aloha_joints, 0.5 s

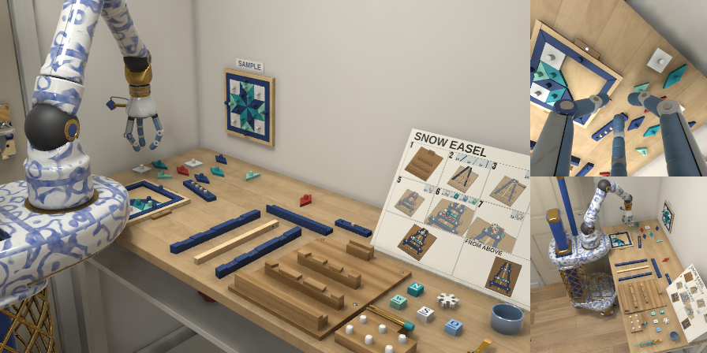R joints -22 27 9 111 -5 42 29, 435 213 127, 0 1 -100, 100 8 0, 32, tips 0 -24 146, 21 12 147, -20 12 146. Torso joints 549. Base. Camera -521 -1190 696, 67 64 -37, 69 -72 0
[-0.383, 0.473, 0.157, 1.937, -0.092, 0.728, 0.508, 0.22, 0.000, -0.024, 0.146, 0.021, 0.012, 0.147, -0.020, 0.012, 0.146, 0.549, 0.000, 0.000, 0.000]

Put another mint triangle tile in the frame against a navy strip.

[-0.383, 0.733, 0.130, 1.698, -0.136, 0.709, 0.463, 0.22, 0.000, -0.024, 0.146, 0.021, 0.012, 0.147, -0.020, 0.012, 0.146, 0.549, 0.000, 0.000, 0.000]
